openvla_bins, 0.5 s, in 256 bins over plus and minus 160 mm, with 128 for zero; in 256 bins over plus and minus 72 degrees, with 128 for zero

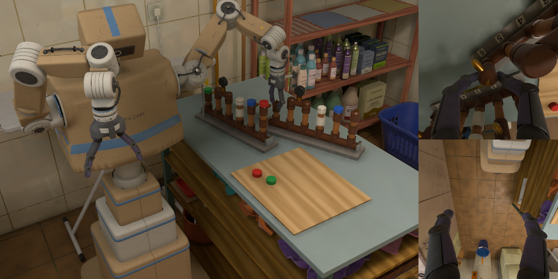R -258 66 1246, 3 85 53, 87 -29 40, 126, tips 0 -74 146, 0 74 147. L 278 -141 1905, 6 83 55, 34 51 -79, 25, tips 0 21 144, 0 -21 145. Base. Camera 1826, -4 -85 -53

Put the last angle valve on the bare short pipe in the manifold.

128 128 128 128 128 128 255 128 128 128 128 128 128 128 134 132 128 128 128 22 128 128 128 128 128 128 128 128 128
